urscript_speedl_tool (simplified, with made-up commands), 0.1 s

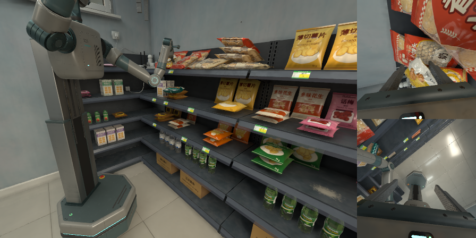R -213 -310 1044, 0 100 0, -7 0 -100, 128. L -55 -130 1650, 15 34 93, 6 93 -35, 84. Camera 1249, 0 30 95, 100 -1 0

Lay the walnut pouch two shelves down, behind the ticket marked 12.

right: speedl(in_tool([0.000, 0.000, 0.000, 0.00, 0.00, 0.00]), a=5)
right: rq_move(0)
left: speedl(in_tool([0.000, 0.000, 0.000, 0.00, 0.00, 0.00]), a=5)
left: rq_move(89)
